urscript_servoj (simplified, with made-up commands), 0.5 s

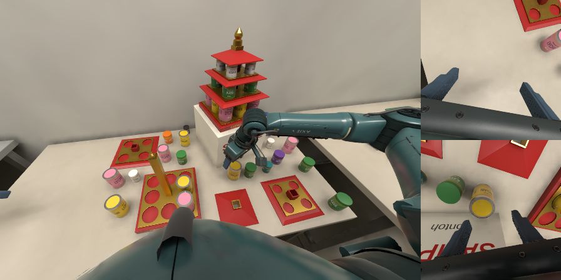R joints 80 50 -92 118 -108 75 -141, 426 -160 863, 18 11 -98, -51 86 0, 72. L joints 97 93 -107 76 -63 61 -55, 420 594 903, 43 -25 -87, -50 -87 1, 110. Torso joints 364. Base. Head -10 44. Camera 110 -14 1295, 71 -12 -69, -17 -99 0
right: servoj([1.3953, 0.8681, -1.6100, 2.0523, -1.8810, 1.3046, -2.4565])
right: rq_move(88)
left: servoj([1.6868, 1.6205, -1.8621, 1.3197, -1.0955, 1.0716, -0.9669])
left: rq_move(0)
set_torso([0.364])
set_base([0.000, 0.000, 0.0000])
set_head([-0.1731, 0.7670])

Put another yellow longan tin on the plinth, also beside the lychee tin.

right: servoj([1.3612, 0.8987, -1.6282, 2.0279, -1.9114, 1.2628, -2.4991])
left: servoj([1.6870, 1.6207, -1.8619, 1.3206, -1.0969, 1.0716, -0.9657])
